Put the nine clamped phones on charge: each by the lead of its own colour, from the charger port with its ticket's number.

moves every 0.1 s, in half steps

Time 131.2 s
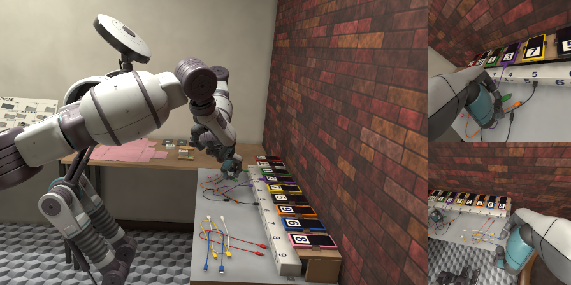C516 R502567473465581548591542496009t524537633i526580635m508554593e396560419 L533644612501600501429502430000t524452634i528435636m509444578e509537693

L516482577502464504500
L514484571502464504500t503480488i504519487
L512484567502462504500m500500501e480490533
L512484565502462504500t503479487i504520486e480492533
L512484565504464504500e482498529
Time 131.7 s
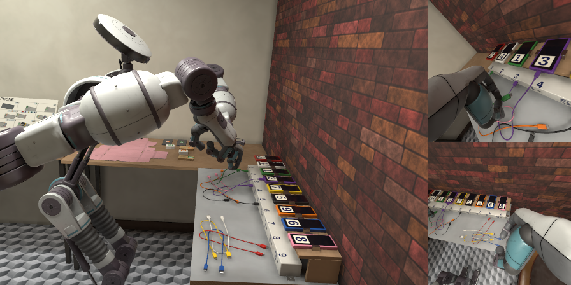C516 R502567473465581548591542496009t524537633i526580635m508554593e396560419 L537639632498600502457501410000t524452634i528434636m509444580e503535705

L514486565504464506500t504478486e482502531
L514486565504462506500i504521485e482496529
L516486567504462504500
L522486563504464504500t504477485i505522484
L534504536504464504500
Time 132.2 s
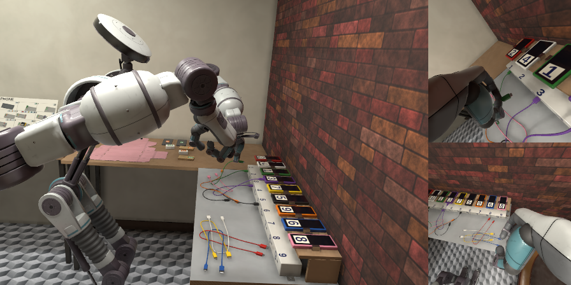C516 R502567473465581548591542496009t524537633i526580635m508554593e396560419 L540635650492600503491502400000t524452634i528435636m509444580e497536713

L548520507504466504500t504476484i505523483m500500499
L551532485504474504500
L545534473502482502500
L539532478502490500500
L535530488
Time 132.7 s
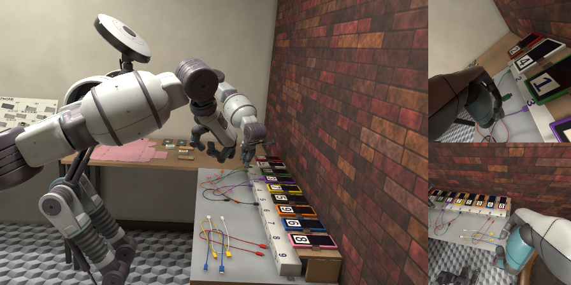C516 R503567473465581548591542496009t524537633i526580635m508554593e396560419 L552642647489599504513505401000t524452634i528434636m509444579e505543703

L534528496500498498500
L530524498
L518514499
hold
hold
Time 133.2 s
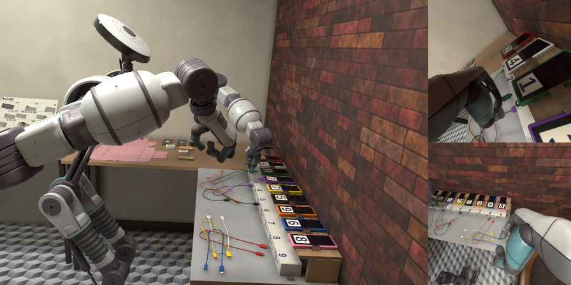C516 R502567473465581548591542496009t524537633i526580635m508554593e396560419 L558647647489599503514505401000t524452634i528434636m509444579e507546699

hold
L502500502492502498500
L506500504486506497500
L506498504482506495500
L504496504482506495500e478494537
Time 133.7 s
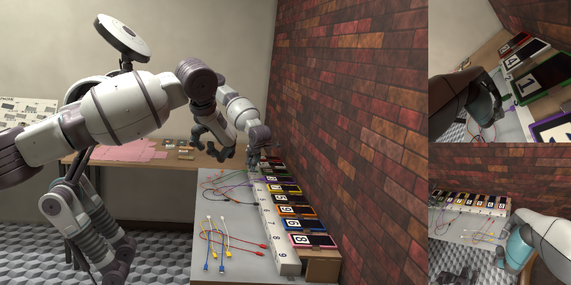C516 R502567473465581548591542496009t524537633i526580635m508554593e396560419 L559647647491600497511498401000t524452634i528434636m509444579e505546704

L504498504486504495500
L506500500492502496500
L508500500
L510500499498500500500
L512500499
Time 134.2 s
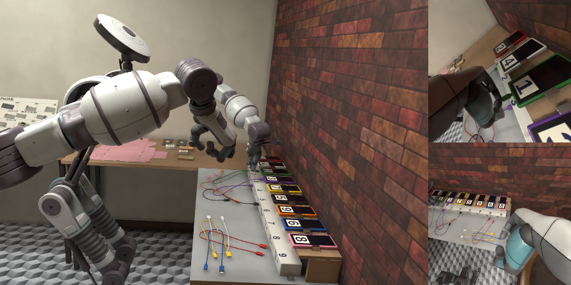C516 R502567473465581548591542496009t524537633i526580635m508554593e396560419 L561647647494599488509489401000t524452634i528434636m509444579e503546708

L516500501
L520498501
L522498501
L518500499
hold
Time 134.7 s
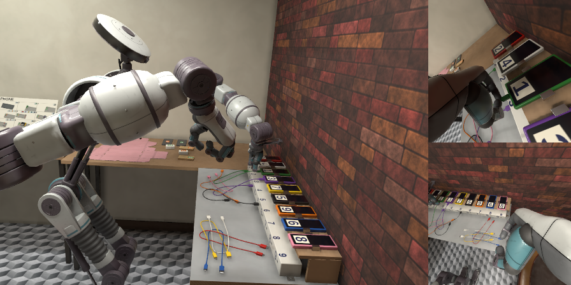C516 R502567473465581548591541496009t524537633i526580635m508554593e396560419 L563647647493599488509488401000t523451634i528434636m509444579e503547707

hold
hold
Rt500501500 L512498501t505479486i505520485m500500501
Rt500504499i500496499m500500499 L510498501t503491494i502508493m500501506
Rt500502500i500499500m500501500 L508498502t501506499i499492498m500502510
Rt500503499i500497499m500500499 L504498502t501512500i498487499m500501507
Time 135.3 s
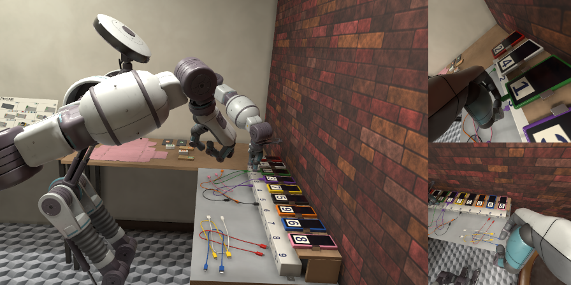C516 R502567473465581548591542496006t524540633i526578635m508555592e396560419 L564647647494599488509488401000t523453633i527431634m509446586e503546707

Rt501507497i501493497m500500497 L500498502t502513500i498485500m500500504
R500502502t500499500i500499500m500500501 L494498500t501510501i499490501m500500503
R503512514498500498500t500498501m500500501 L492496500t500503500i499497500m500500505
R506526532i499504502m500500502 L490490501t500499500i500501500
R511544551496498494500 L482476505
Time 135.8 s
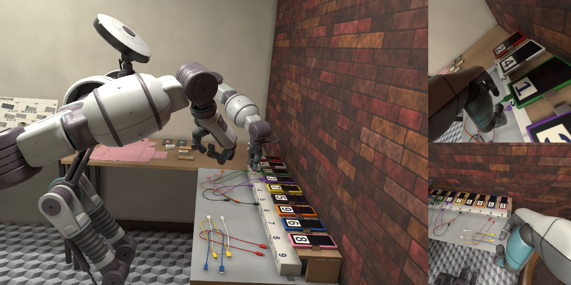C516 R503571478466582547591540496005t524540633i526577635m508554593e396560419 L562645647494599488509488401010t524463633i526420635m509446592e502546708

R518558565494498492500 L474462509t500499500
R518564573491498490500 L467456518500504502500e477468527
R518566575491496488500 L459454526498508502500
R518566577489496487500 L448448537494516502500
R518566577489496487500 L436440546492524502500
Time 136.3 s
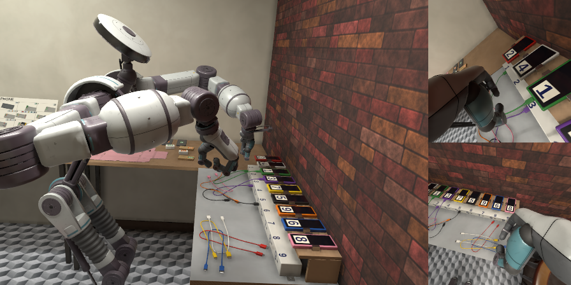C516 R509589497472588538595531496006t524540633i526577635m508554593e400558419 L550632654492599486500486401010t524463633i526420635m509446593e494538719

R516566579489496487500 L433436552488530501500
R516566579487496485500 L435440552488534501500
R518566577487496485500 L441444549486534501500e402482580
R518568577485496485500 L446446545486534501500e400488574
R520568577485494485500 L452448545486534501500
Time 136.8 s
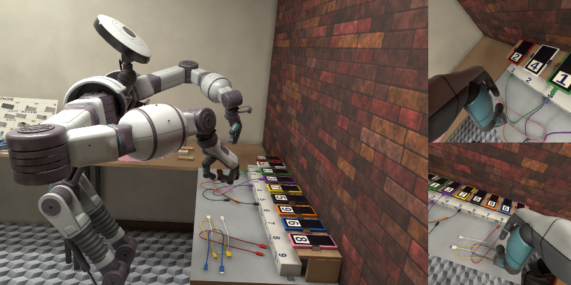C516 R514608517483595526598519497006t524540633i526577635m508554593e414556419 L534616666487596477469474408010t524463633i526420635m509446593e468533742

R520568577485494485500e589490509 L457450546486534501500
R518566577485494487500e595492515 L457452548484532499500
R518566577485494487500e607494524 L459452548484532499500
R516570577487496487500 L461454548484532499500
R520566575487496487500 L463454548482532497500
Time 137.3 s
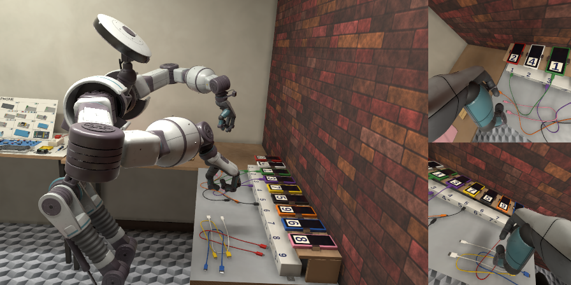C516 R519626538493599514600507501006t524540633i526577635m508554593e442555425 L522603679480593469443463427010t524463633i526420635m509446593e439539757

R520568575487494487500 L463454550482532495500
R518566573487496489500 L463454550482532495500
R516560563489496491500e601522556 L463452552482532495500
R513554551492496492500 L465452554480532495500
R508550540494498494500 L463448556480532495500
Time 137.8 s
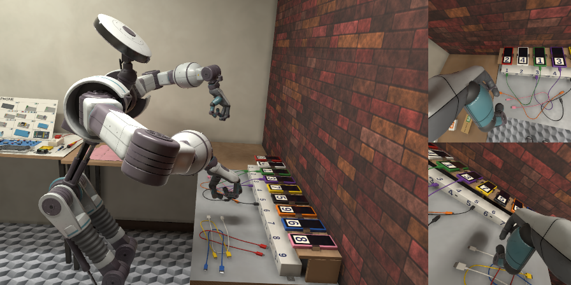C516 R523642555501600504600499505006t524540633i526577635m508554593e470561439 L512589693474588460422456455010t524463633i526420635m509446593e412551764

R506552530494498494500 L461448558480530495500
R505554520496498494500 L459444562480530493500
R503558514496498496500 L458440566480528493500
R502560506 L458440564482526493500
R500558502e511526513 L461446560484522495500
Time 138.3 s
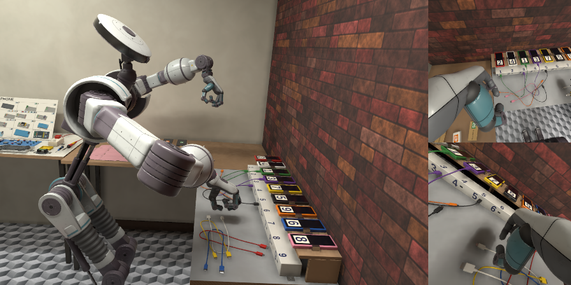C516 R525658559504600501600496506006t524540633i526577635m508554593e478570446 L500574709469582452411457484010t524463633i526420635m509446593e394561764

R500552500 L469458548490516497500
R500540500 L480470531494510498500
R500522498 L491484515
R500508498
L500500500500500502500
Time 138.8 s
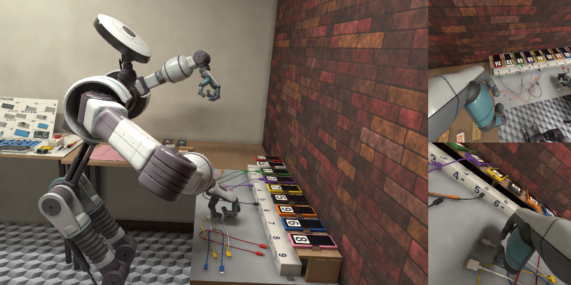C516 R525665559504600501600496506006t524540633i526577635m508554593e479574447 L496568715467581451410458492010t524463633i526420635m509446593e390563764

hold
hold
R500502504
R500506508
R502508508500498500500
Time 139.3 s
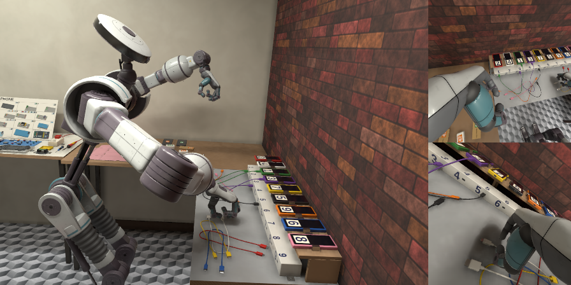C516 R525666560504600501600496506006t524540633i526577635m508554593e480575448 L496568715467580450410458492010t524463633i526420635m509446593e390563764

R502508508
R500508508
R498508508
R498508508
R500510506502498498500
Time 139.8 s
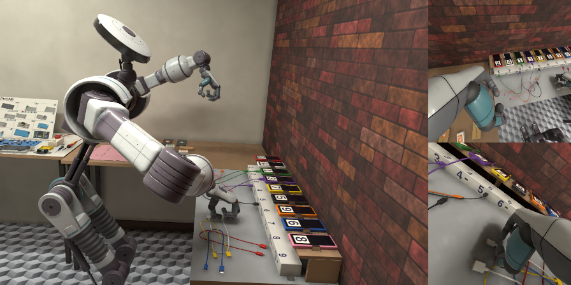C516 R525668562504600501600496507006t524540633i526577635m508554593e482577450 L496568715467580450410458492010t524463633i526420635m509446593e390563764

R500510504
R500512502500500500500
R500510500
R500512500
R500512500
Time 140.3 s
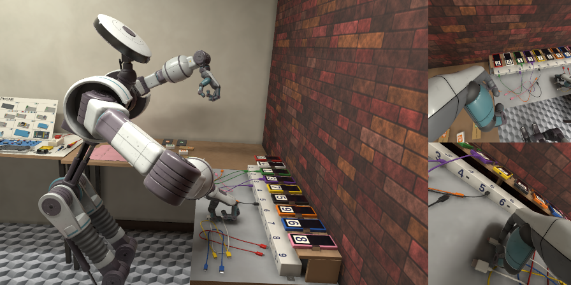C516 R525671562504600502600496507006t524540633i526577635m508554593e482579450 L496568715467580450410458492010t524463633i526420635m509446593e390563764

R500512500
R500510500
R500500500
hold
R500500500
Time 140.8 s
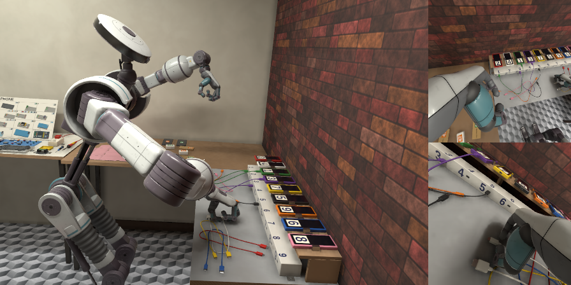C516 R525671563504600502600496507006t524539633i526577635m508554593e482579450 L496568715467580450410458492010t524463633i526420635m509446593e390563764

hold
hold
hold
R498498498t500505500i500497500
R498496498t500506500i501495500
Rt500506500
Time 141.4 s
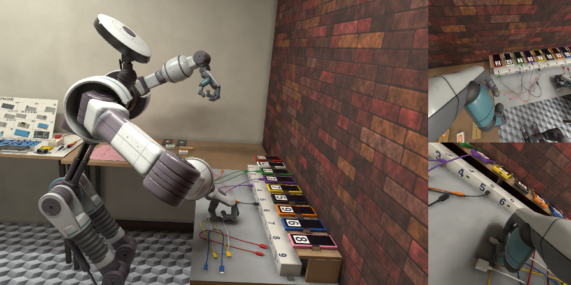C516 R524671562504600502600496507000t524544633i527574635m508554593e482579450 L496568715467580450410458492010t524463633i526420635m509446593e390563764

Ri501495500
Rt500502500i500495500
Rt500502500i500495500
Rt500503500i500495500
Rt500503500
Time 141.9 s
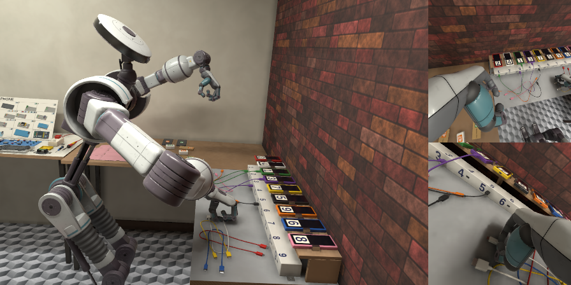C516 R525671562504600502600496507000t524547633i527567636m508554593e482579450 L496568715467580450410458492010t524463633i526420635m509446593e390563764

Rt500504500
Rt501503498i501496498
Rt502512493i503488492m500500497
Rt503520487i504480486m500499496
Rt503523485i503478485
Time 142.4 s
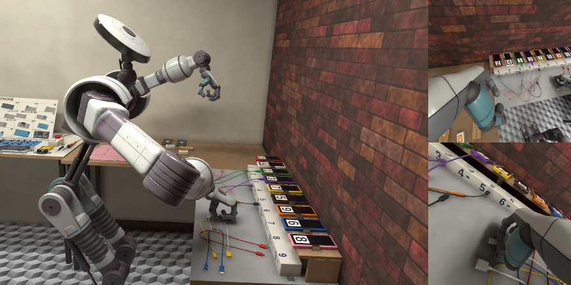C516 R525671562504600502600496507000t523549633i531565635m508554590e482579450 L496568715467580450410458492010t524463633i526420635m509446593e390563764

Rm500500496
Rt505519488i502482488m500500496
Rt505517490i503484490m500500496
Rm500500496
Rt505517491m500500496
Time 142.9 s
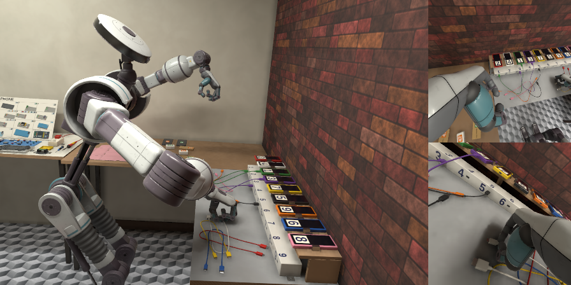C516 R524671562504600502600496507000t522549633i528565635m509554584e482579450 L496568715467580450410458492010t524463633i526420635m509446593e390563764

Rt505514492i503487492m500500496
Rt504512494i502489494m500501497
Rt504509495i502491495m500501499
R500498500t503506497i501494497m500501502
R498488500t503504498i501496498m500500504
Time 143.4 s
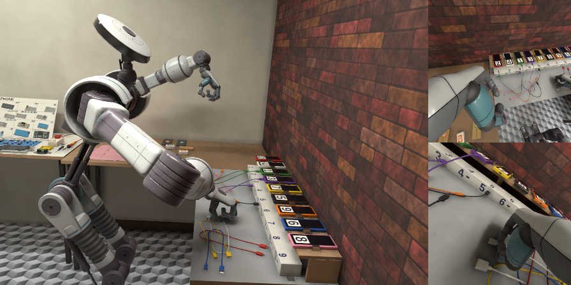C516 R524670562504600502600496507000t522549634i528565635m509555582e482579450 L496568715467580450410458492010t524463633i526420635m509446593e390563764

R496476498m500500505
R498464498m500500504
R502454498500504500500m500500503
R515446485500520500500m500500502
R532444466500540500500m500500502
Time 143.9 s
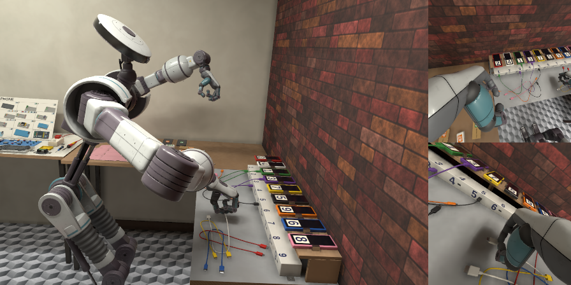C516 R526659560505600502600495497000t522548634i528565635m509555587e481575448 L496568715467580450410458492010t524463633i526420635m509446593e390563764

R545456451500552500500e510480505
R553470443500556500500t503506497i501495498
R549482441498558500500i501495497
R541486444498560502500t503507497i501494497m500500499
R535488444498560500500t503508496
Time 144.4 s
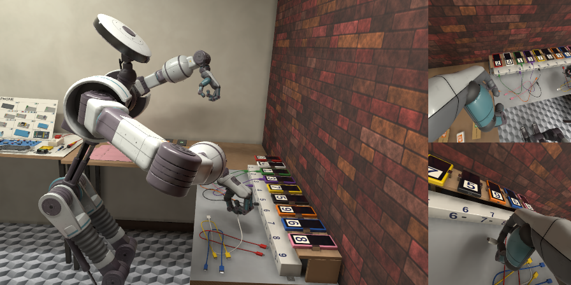C516 R537652546504600501587497451000t523548634i528565635m509555588e483572450 L496568715467580450410458492010t524463633i526420635m509446593e390563764

R529490444498558500500
R523494443498558500500t503509496i501493496e513504511
R521494443498560500500e513502511
R519494443498560500500t503510495i501492495m500500499e515494513
R517496445498560500500e521468513
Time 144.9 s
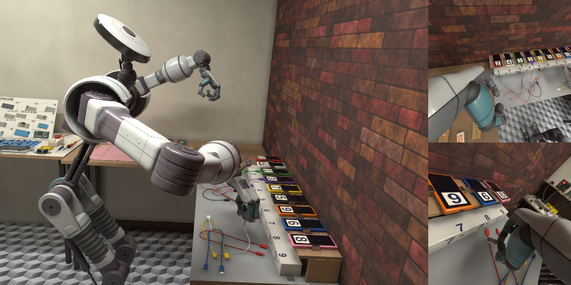C516 R544650529503600499544498410000t522548634i528565636m509555587e485573452 L496568715467580451410458492010t524463633i526420635m509446593e390563764

R515498443498558500500t503511494i501490494e525446517
R517496443498558500500e523438515
R515496441498560502500e519438513
R515500439498560502500t504513493i503489493m500500499e519440517
R515502439498560500500e513452511
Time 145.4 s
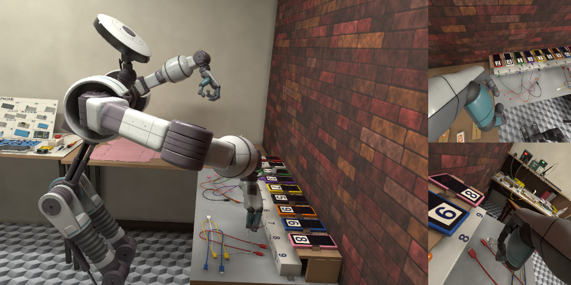C516 R548650514501600498491498400000t522548634i528565635m509555586e490558455 L496568715467580451410458492010t524463633i526420635m509446593e390563764

R515508439500560500500e504482504
R513512437500558502500t504514492i503488492m500500498
R512514433500558502500e498504498
R510524429498558502500t504515492i503487492e500496500
R512528429498558500500e498504498
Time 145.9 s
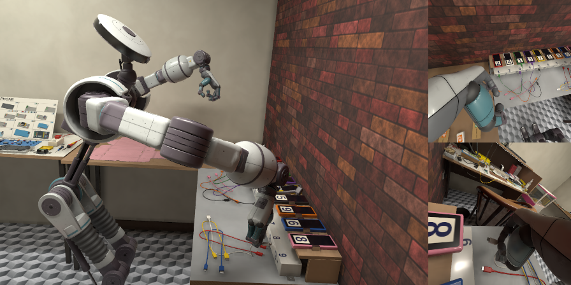C516 R551655496498600498440497420000t522548634i528565636m509555584e490556455 L496568715467580451410458491010t524463633i526420635m509446593e390563764

R512532429500552500500t504516491i503486491m500500499e492518492
R510532433500544500500
R507536452500530500500t504517490i503484490
R504538472500518500500
R503536488t504518489i503484489m500500499
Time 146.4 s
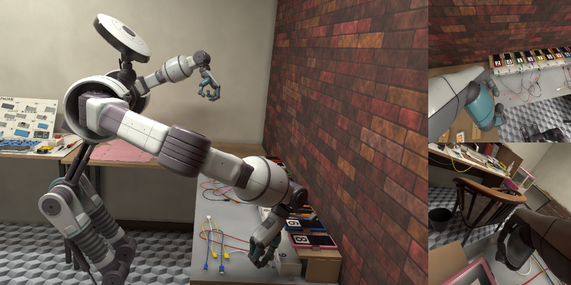C516 R554665483497600499418497443000t522548634i529565636m509555583e489561454 L496568715467580451410458491010t524463633i526420635m509446593e390563764

R502534498498502498500t505519489i503483489
R500532502
R500530500t505520488i504482488m500500499
R500520498
Rt505522487i504481487
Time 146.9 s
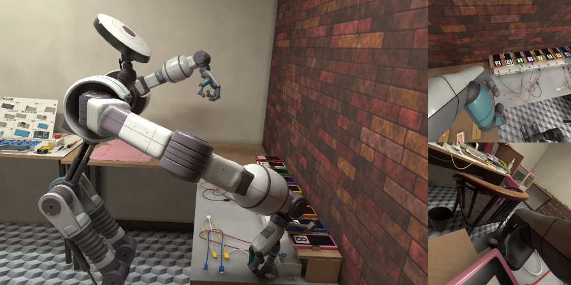C516 R554672483498600498418497443000t522548634i528564636m509555582e490566456 L496568715467580451410458492010t524463633i526420635m509446593e390563764

hold
Rt506523486i505480486m500501499
hold
Rt504517489i503486489m500500501
Rt503504495i501499496m500501504
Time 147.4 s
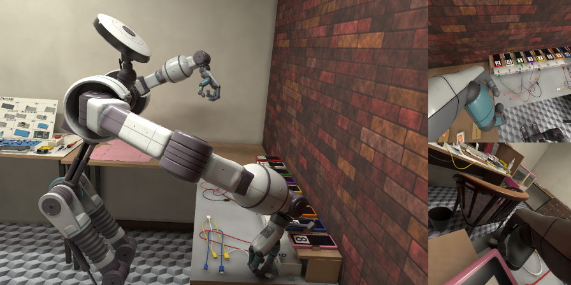C516 R554672483498600498418497443000t522549634i528565636m509555581e490565456 L496568715467580450410458492010t524463633i526420635m509446593e390563764

Rt502494499i499509499m500499506
Rt502492500i498511500m500498510
Rt502491501i498511502m500499509
Rt500495500i499505501m500500503
Rt500499500i500501500m500501502
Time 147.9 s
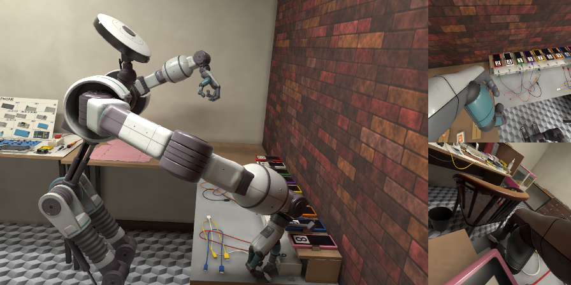C516 R554672483498600498418497443005t524540633i526577636m509554592e490565456 L496568715467580450410458492010t524463633i526420635m509446593e390563764

Ri500499500
hold
Ri500499500
hold
R500498500
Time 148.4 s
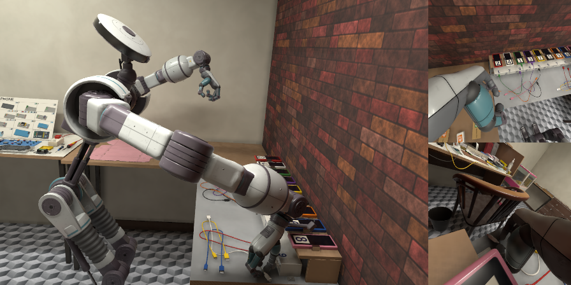C516 R554672483498600498418497443004t524541633i526576636m509555593e490565456 L496568715467580450410458492010t524463633i526420635m509446593e390563764

R500482500
R500464502
R497446520500498500500e498470494
R494440542500494502500e504468502
R496456570500484502500e515478515
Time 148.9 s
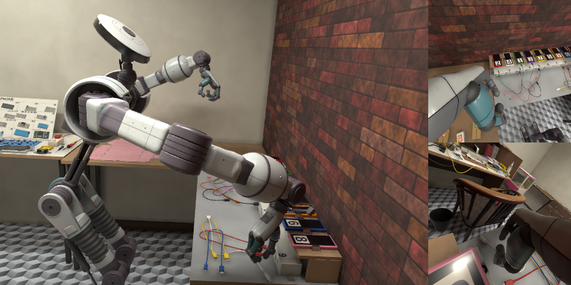C516 R553661487498600498419497441004t524541633i526576636m509555593e490560455 L496568715467580451410458492010t524463633i526420635m509446593e390563764

R495482590500476500500e528488529
R491500599500470502500
R493500597500468502500
R495498590500468500500
R495502582500472500500
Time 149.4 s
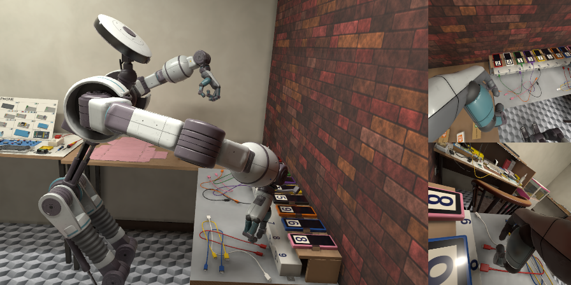C516 R551659512498600497438497421004t524541633i526576636m509555593e498559464 L497568715467580451410458492010t524463633i526420635m509446593e390563764

R494512570502480500500
R495522556502486500500
R498530534500492500500e520510529
R501532516
R500522504
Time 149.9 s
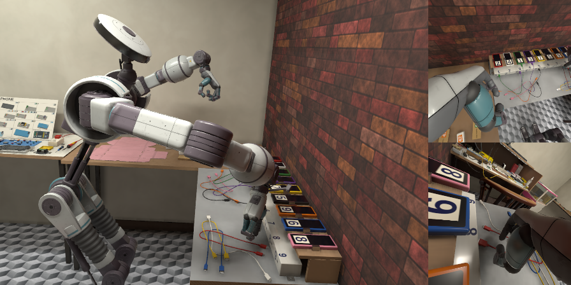C516 R550665525499600497448497415004t524541633i526576635m509555593e504561472 L497568715467580450410458492010t524463633i526420635m509446593e390563764

hold
hold
hold
R510508495
R518516493
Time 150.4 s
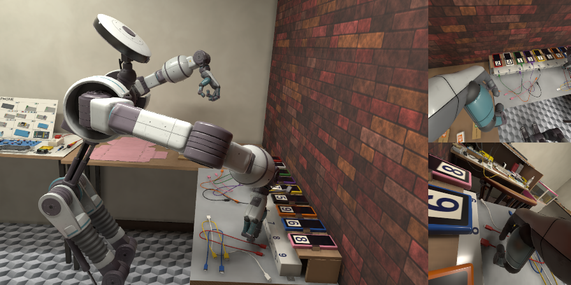C516 R551667525499600498448497415004t524541633i526576635m509555593e504562473 L496568715467580450410458492010t524463633i526420635m509446593e390563764

R520518491502502500500
R518516493
R510516495
R504516498
R502514500
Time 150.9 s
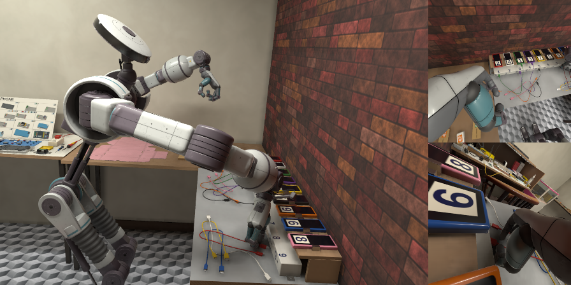C516 R554671523499600498447498415004t524541633i526576635m509555593e504565474 L496568715467580451410458492010t524463633i526420635m509446593e390563764

R502514500
hold
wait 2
R500500500t500503500i501497500
R500496500t500504500i501495500
Rt500504500
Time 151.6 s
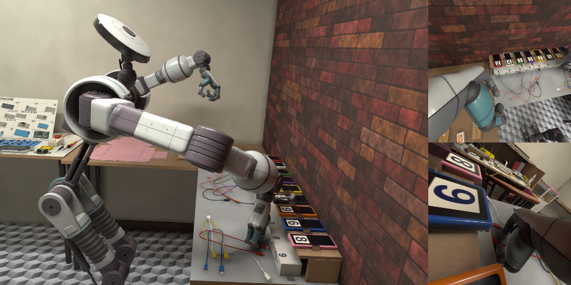C516 R554672523499600498447498415000t524543633i527573635m509555593e505566474 L496568715467580450410458492010t524463633i526420635m509446593e390563764

Rt500504500i500495500
Rt500503500i500495500
Rt500504500i500495500
Rt500504500
Rt500501500i500499500
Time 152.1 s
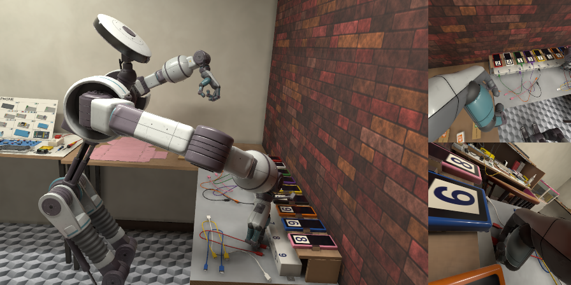C516 R554672524499600498447498415000t524548634i527567636m509555593e505565474 L496568715467580450410458492010t524463633i526420635m509446593e390563764

Rt501506496i502493496m500500498
R500500500t502514491i503486491m500499496
Rt503521486i504480486
Rt503522486i504480486m500500496
Rm500500496
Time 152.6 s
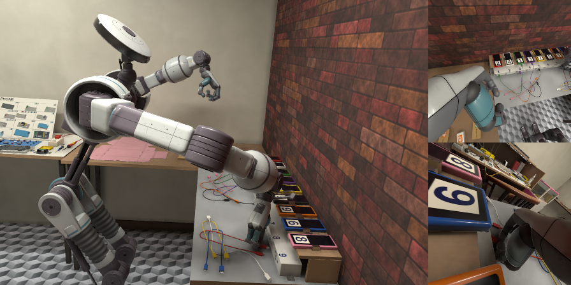C516 R554672524499600498447498415000t524548633i528565635m509554589e505565474 L496568715467580450410458492010t524463633i526420635m509446593e390563764

R500498500m500500496
R498486500m500500496
R498472498m500500496
R500458498500498500500
R496448504500492500500m500500496
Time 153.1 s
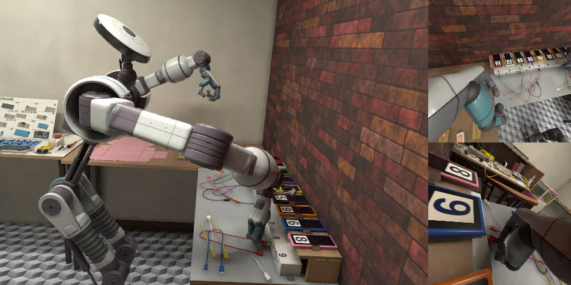C516 R554666523499600498448498415000t524548633i528565635m509554583e504563473 L496568715467580450410458492010t524463633i526420635m509446593e390563764

R479444527500476500500
R463448554500460502500e504460504
R456458569498448502500t504523486i505479486m500502498e511462515
R452470575498442500500t504524485i505478485e513470521
R454480573500440500500e511476519
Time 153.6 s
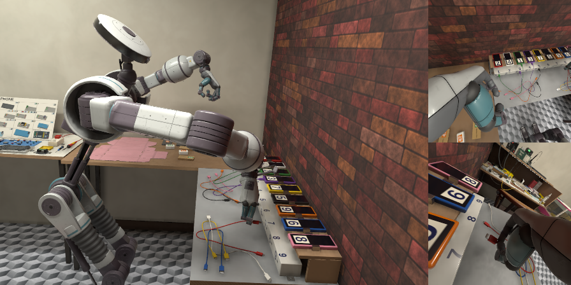C516 R545654537500600498484498401000t524549634i528565635m509556579e505553474 L496568715467580450410458492010t524463633i526420635m509446593e390563764

R456490567500440502500e511482517
R459494562500440502500e511484517
R459496560500440500500e511482519
R461498562502440500500e511482521
R461502562502440500500e511484521
